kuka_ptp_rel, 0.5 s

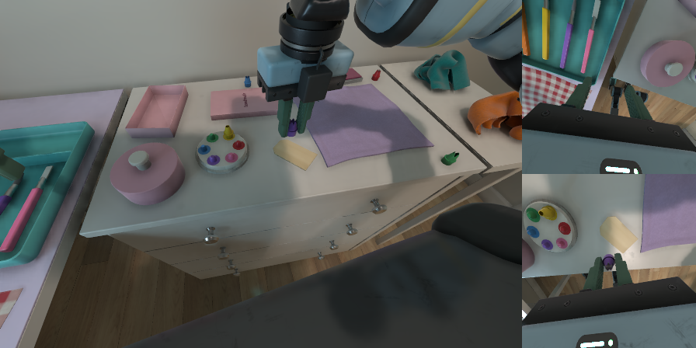R joints 138 39 -79 113 106 -102 77, 456 -153 918, 0 1 -100, -1 -100 -1, 22. L joints 145 54 -81 113 -70 107 -117, 453 260 957, 1 0 -100, 0 -100 0, 60. Torso joints 253. Base. Head -18 55. Camera 228 -22 1142, 55 -18 -82, -31 -95 0

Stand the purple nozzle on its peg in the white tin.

R: PTP_REL {A1 -0.19, A2 -15.93, A3 -0.88, A4 -12.66, A5 -2.42, A6 1.03, A7 3.01}
R: GRIP(18.5)
L: PTP_REL {A1 -0.13, A2 0.06, A3 -0.05, A4 0.10, A5 -0.09, A6 -0.10, A7 0.00}
SET_torso({t1 1.0})
